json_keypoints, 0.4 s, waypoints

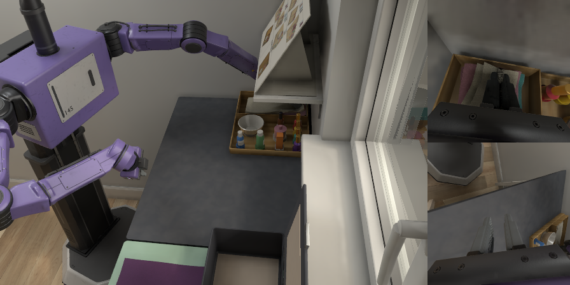R 341 -22 896, -20 53 -82, -29 77 57, 23. L 637 627 816, 66 25 -70, 35 -94 0, 8. Base. Camera 1075 -710 1829, -41 63 -66, 87 49 -7
{"right": {"points": [365.1, -86.1, 994.2, 347.1, -38.4, 883.4, 334.6, -5.5, 908.0]}, "left": {"points": [557.2, 597.3, 900.4, 641.8, 614.2, 815.8, 632.1, 640.1, 815.8]}, "base": [0.0, 0.0, 0.000]}

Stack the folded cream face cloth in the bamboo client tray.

{"right": {"points": [365.3, -86.1, 994.1, 347.3, -38.4, 883.4, 334.7, -5.5, 907.9]}, "left": {"points": [558.9, 599.3, 895.5, 641.4, 616.2, 809.1, 632.7, 640.1, 809.1]}}
